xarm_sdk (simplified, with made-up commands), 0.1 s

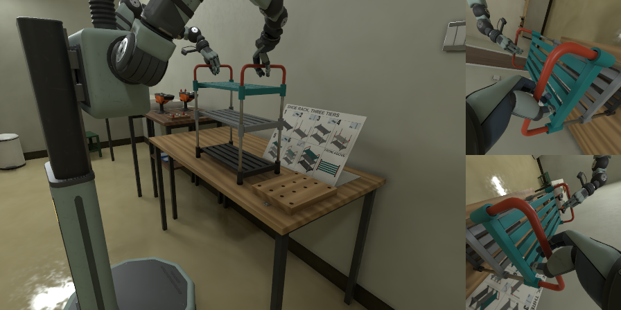R 535 -168 1121, 34 -2 -94, 9 100 1, 19, tips 13 23 105, 20 55 106, 5 55 105, -9 34 54. L 564 194 1117, 37 -4 -93, 8 100 -1, 11, tips 13 -27 105, 20 -51 106, 6 -52 105, -9 -34 50. Base. Camera -171 -868 1147, 59 74 -33, 78 -62 1
right.set_servo_cartesian([535.1, -168.2, 1120.8, 179.5, 19.9, 174.7])
right.set_gripper_position(204)
right.move_thumb(12.9, 23.3, 104.6)
right.move_index(19.5, 55.4, 105.6)
right.move_middle(4.8, 55.2, 105.0)
right.move_ring(-8.7, 33.9, 54.3)
left.set_servo_cartesian([564.2, 194.3, 1116.9, -179.4, 21.6, 175.5])
left.set_gripper_position(121)
left.move_thumb(12.6, -27.2, 104.6)
left.move_index(19.6, -50.7, 105.6)
left.move_middle(5.6, -51.8, 105.2)
left.move_ring(-8.6, -33.7, 50.1)
base.move(0.0, 0.0, 0.0)

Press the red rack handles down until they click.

right.set_servo_cartesian([535.9, -167.7, 1107.0, 179.7, 19.5, 174.8])
right.set_gripper_position(208)
right.move_thumb(13.1, 23.4, 104.6)
right.move_index(19.2, 55.6, 105.7)
right.move_middle(4.7, 54.6, 105.3)
right.move_ring(-8.9, 34.0, 54.7)
left.set_servo_cartesian([563.1, 196.1, 1114.9, -179.8, 20.0, 175.5])
left.set_gripper_position(30)
left.move_thumb(12.6, -32.2, 104.6)
left.move_index(19.6, -44.8, 105.6)
left.move_middle(5.6, -46.8, 105.2)
left.move_ring(-8.5, -33.8, 55.4)
base.move(0.0, -0.1, 0.0)
